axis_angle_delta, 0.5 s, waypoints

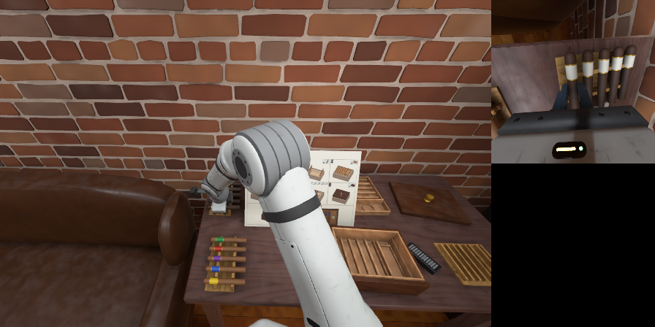R 496 420 34, 33 8 -94, 90 26 34, 19. Base. Camera 5 175 707, 74 22 -64, 29 -96 0

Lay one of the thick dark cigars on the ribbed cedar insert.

position: -0.4 -0.1 2.9; gripper: 1.3
base: 0.0 0.0 0.0
